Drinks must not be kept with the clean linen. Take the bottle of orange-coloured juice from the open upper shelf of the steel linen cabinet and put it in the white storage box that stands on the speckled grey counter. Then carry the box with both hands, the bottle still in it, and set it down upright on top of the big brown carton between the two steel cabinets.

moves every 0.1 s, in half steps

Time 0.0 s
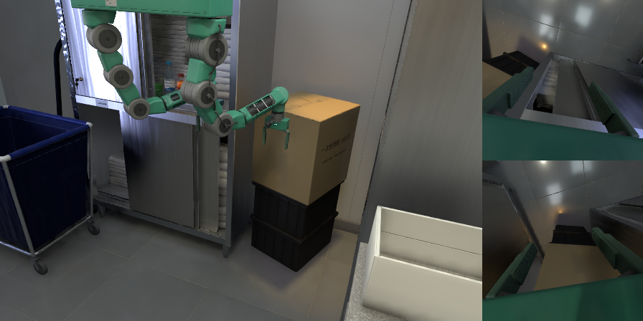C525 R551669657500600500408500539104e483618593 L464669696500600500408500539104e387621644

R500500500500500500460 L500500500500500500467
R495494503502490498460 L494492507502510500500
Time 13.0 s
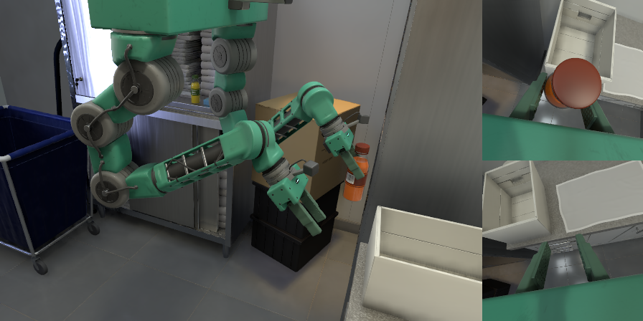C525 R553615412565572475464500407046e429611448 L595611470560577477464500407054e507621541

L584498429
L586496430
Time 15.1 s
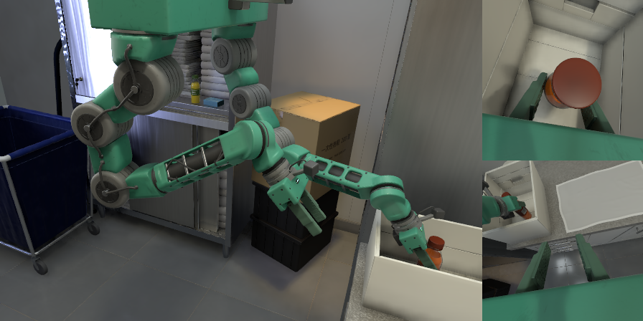C525 R553615412565572475464500407046e429611448 L640660436561576478465500406054e534608516

hold
hold
L500502502
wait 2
L500502502500500500518
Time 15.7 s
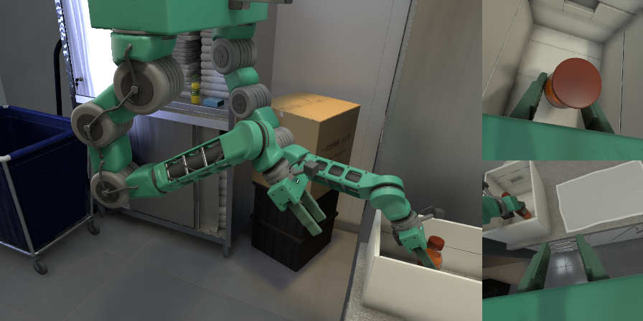C525 R553615412565572475464500407046e429611448 L640660436560576477465500406054e534608516

hold
hold
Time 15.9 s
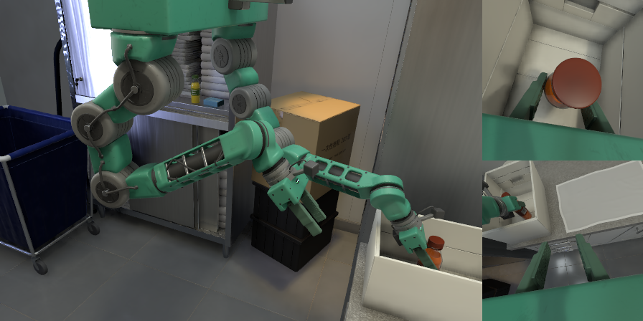C525 R553615412565572475464500407046e429611448 L640660436560576477465500406054e534608516

L500502500502500500500
hold
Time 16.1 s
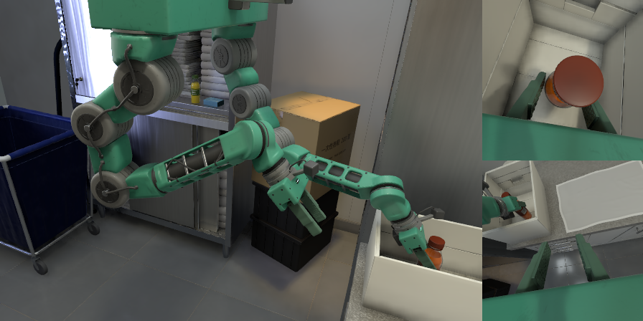C525 R553615412565572475464500407046e429611448 L640661436560577478465500406063e534608516

hold
hold
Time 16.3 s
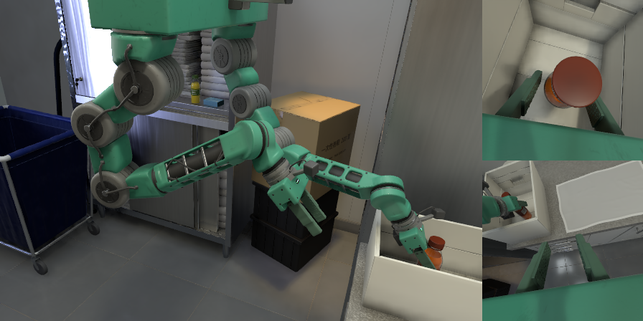C525 R553615412565572475464500407046e429611448 L640661436560577478465500406072e535608516

hold
R512502500 L498490502
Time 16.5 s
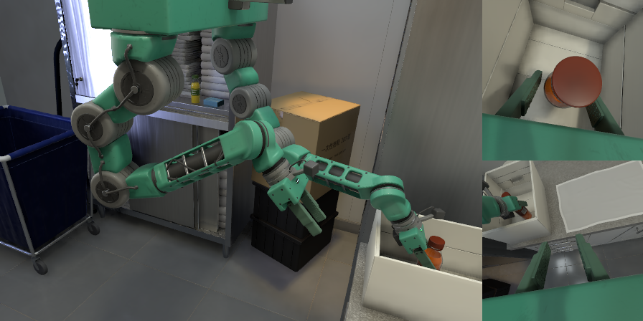C525 R553615412565572475464500407046e429611448 L640660436560577478465500406072e535608516

R533508500 L496472501
R559514500 L496448501
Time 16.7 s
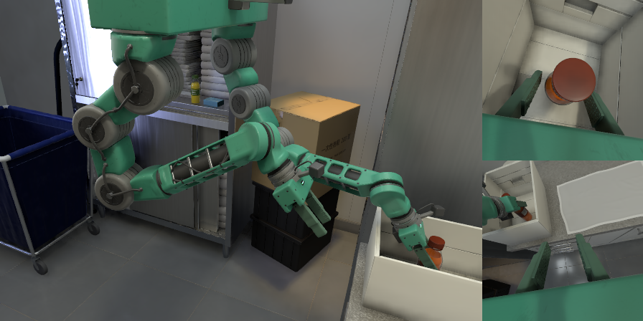C525 R557617412565572475464500407046e432612447 L640657436560577478465500406072e534608516

R584520499 L496426501
R600522498 L493414505
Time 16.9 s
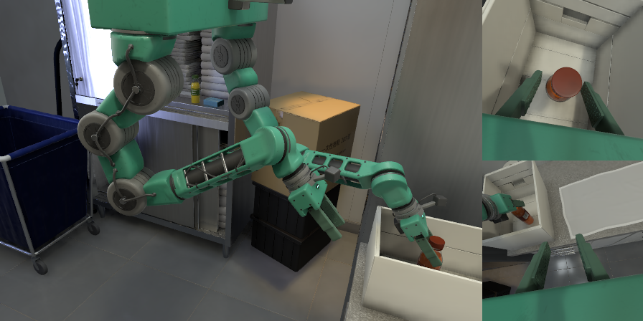C525 R567619412565572475464500407046e440614445 L639649436560577478465500406072e534608517

R607526497 L492404509
R611528498500498500500 L495406525500500498500
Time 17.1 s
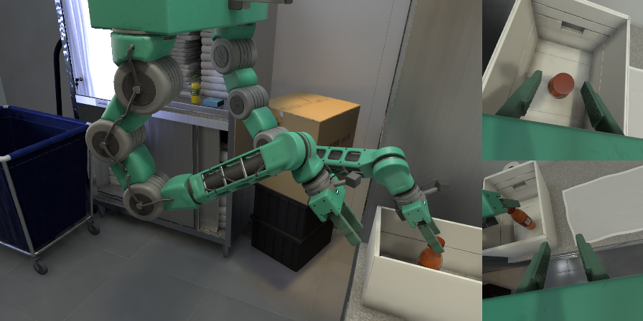C525 R578622412564572475464500407046e450615442 L638639437561576478465500406072e533608517

R613528498 L498420551498500498500
R613526498 L501446576498500498500
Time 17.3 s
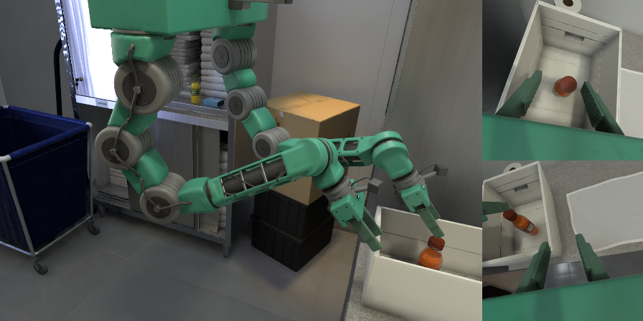C525 R590625412564572476465500406046e460616441 L638631444561575477465500406072e533609519

R612526500 L506476591499500496500
R608526499 L509500596499500494500
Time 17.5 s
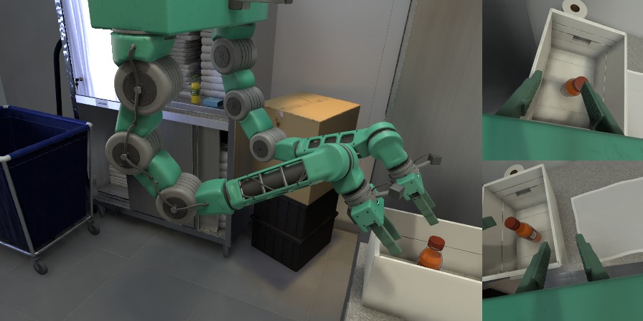C525 R601627412564572476465500406046e470615439 L638629453563574477465500406072e530612524

R602526498 L510512592
R586522499 L507514575499500496500
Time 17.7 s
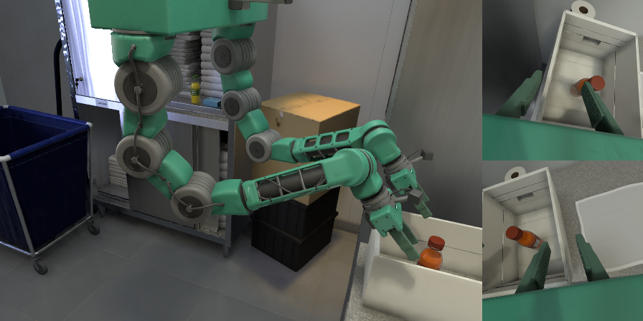C525 R612630411564573475465500406046e479613438 L639630462564573476465500406072e527615529

R567516499 L507510555
R541510500 L503506533498500498500
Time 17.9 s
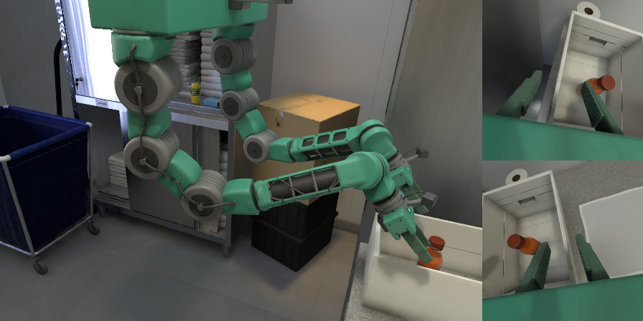C525 R618631412564572476465500406046e486611438 L640631467565572476465500406072e525617533

R516506499
L501502504
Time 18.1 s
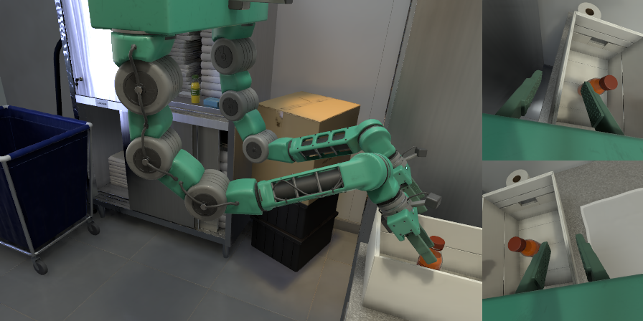C525 R619631412565572476465500406046e488611438 L640631468565572475465500407072e525617534

R498502500
hold
hold
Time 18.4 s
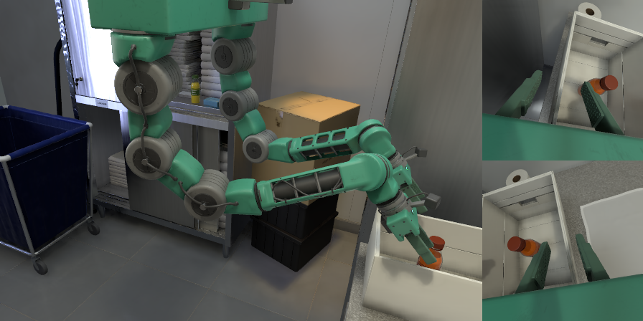C525 R619631412565572476465500406046e487611438 L640632468565572475465500406072e525617534

hold
R505520497500500500489 L505520497500500500463
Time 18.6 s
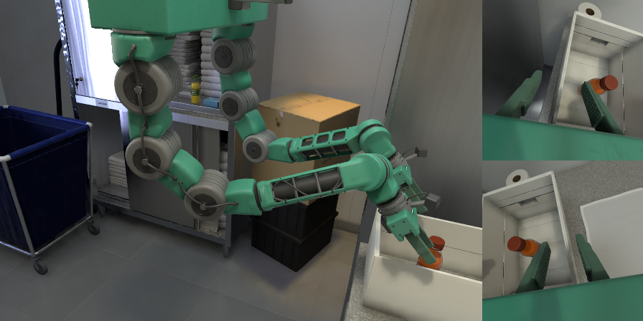C525 R619632411565572476465500406046e487611438 L640632468565572475465500406072e525617534

R509540494 L509540494
R514558493 L514556493
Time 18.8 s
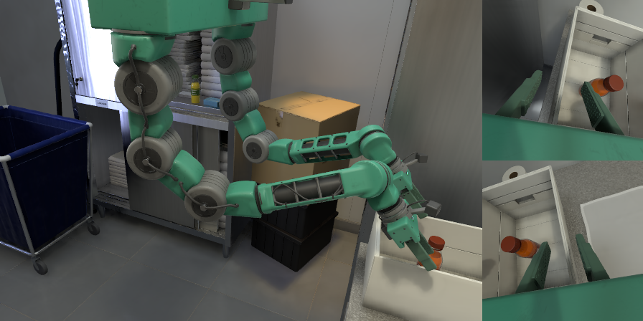C525 R620637411565572476465500406046e488611438 L641637467565572476465500406072e525618534

R516558493 L514560493
R513554495 L513554495
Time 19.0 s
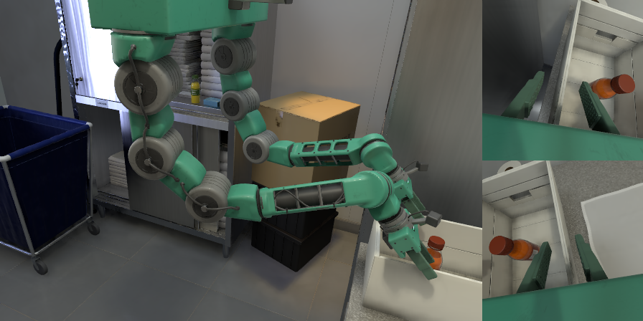C525 R622643410565572475465500406040e488612437 L643643467565572476465500406061e525618534

R509542494 L511544494
R507524497 L507524497
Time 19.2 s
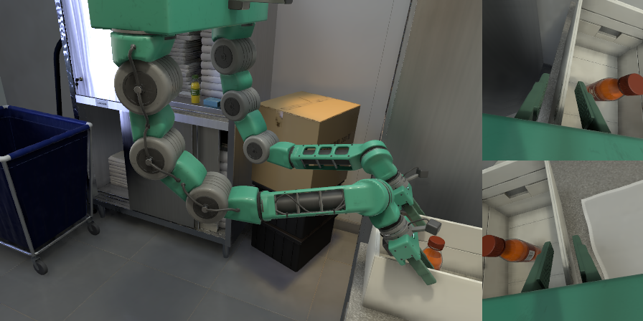C525 R623647409565572476465500406035e489612437 L644647466565572476465500406043e525618533

hold
hold
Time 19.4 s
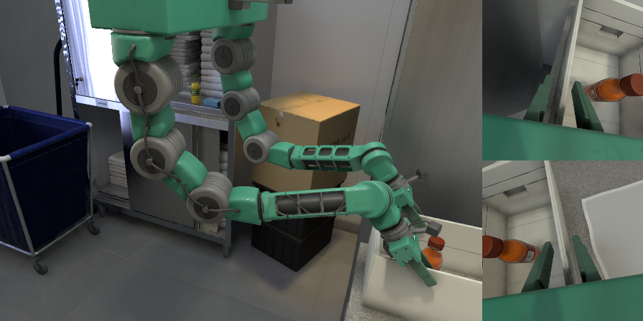C525 R623648410565572476465500406035e489612437 L644648466565572476465500406035e525618533

hold
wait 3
L500498498
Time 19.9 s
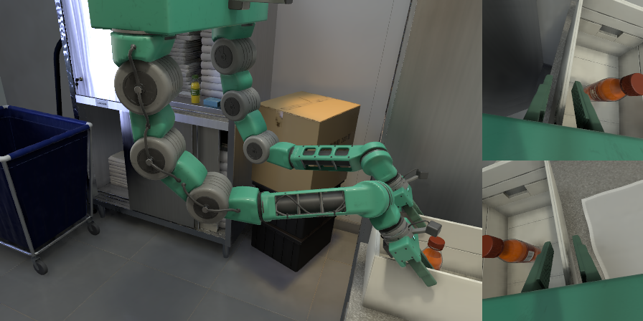C525 R623648410565572476465500406035e489612437 L644648466565572475465500406035e525618534

hold
hold
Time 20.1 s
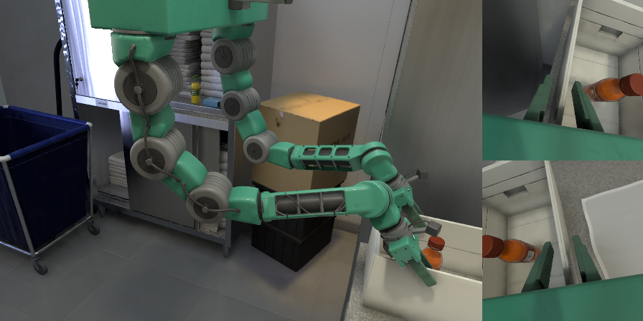C525 R623648410565572476465500406035e489612437 L644647466565572475465500406035e525618533

hold
R500500500500500500465 L500500502500500500465
hold
L500500500
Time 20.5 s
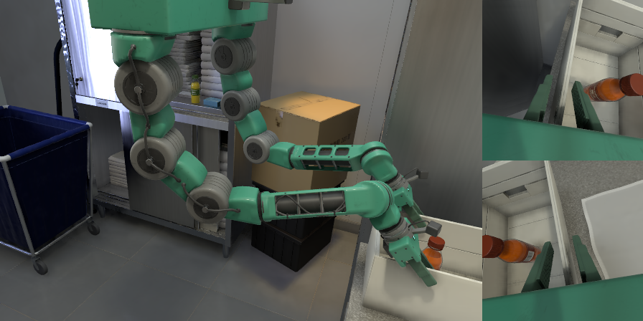C525 R623648410565572476465500406035e489612437 L644647466565572475465500406035e525618533

hold
hold
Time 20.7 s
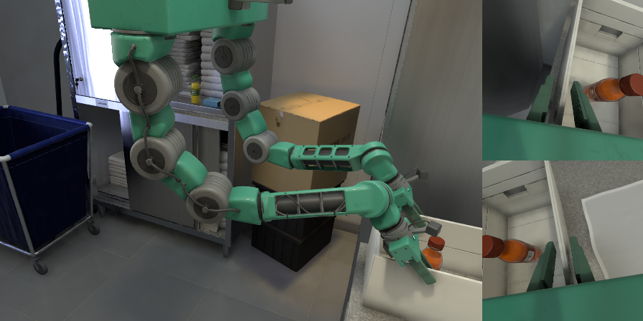C525 R623647410565572476465500406022e489612437 L644647466565572475465500406028e525618533

hold
hold
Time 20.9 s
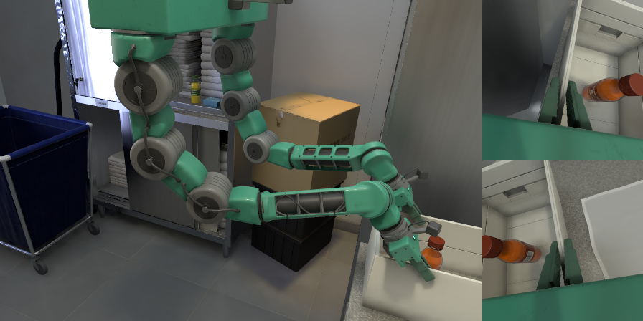C525 R623648409565572475465500406008e489612437 L644647466565572475465500406011e525618533

R500500500
hold
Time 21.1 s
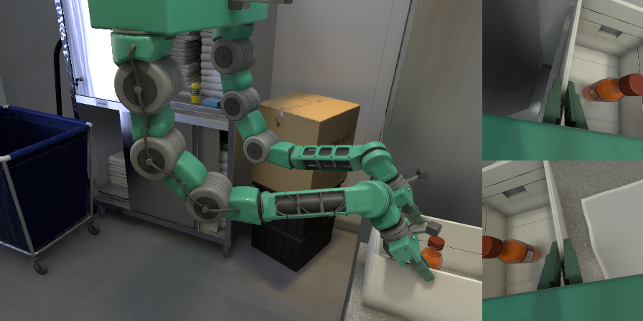C525 R623648409565572475464500407008e489612437 L644647466565572475465500406008e525618533

hold
hold
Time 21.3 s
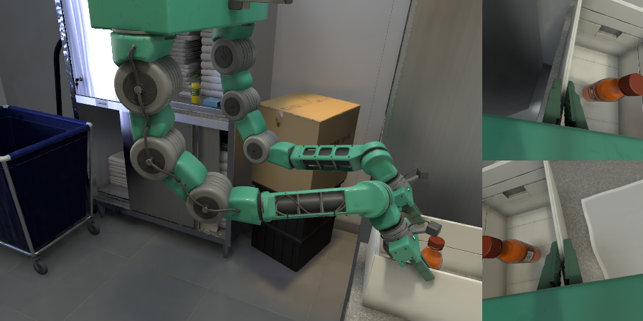C525 R623648409565572475464500407008e489612437 L644647466565572475465500406008e525618533

hold
R500496500 L500498500
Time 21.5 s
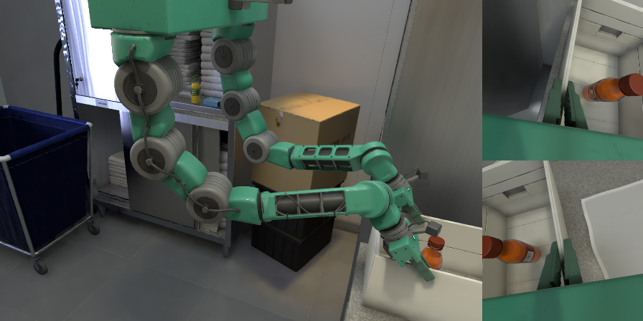C525 R623648409565572475464500407008e489612437 L644647466565572475465500406008e525618533

R498482502 L498482502
R493462503 L493462503
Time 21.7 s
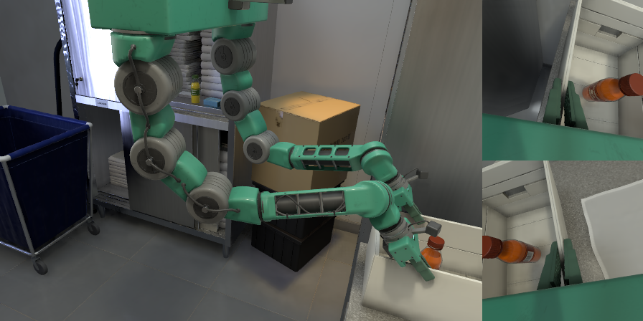C525 R622647410564573476465500407008e489612437 L644647466565572476465500406008e525618533

R491434504 L491434504
R487416505 L485414505
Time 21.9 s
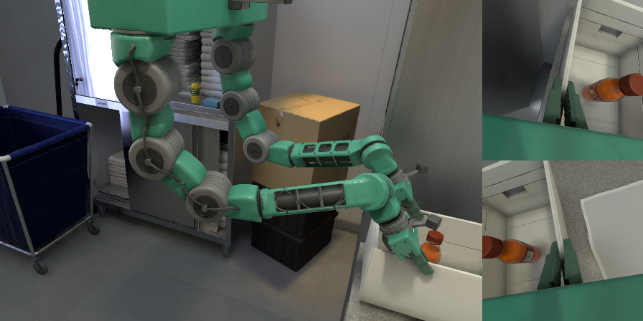C525 R621642410564573476465500406008e489612437 L642641467564573476465500406008e525617533

R467412512 L469412512
R449416518 L452416517
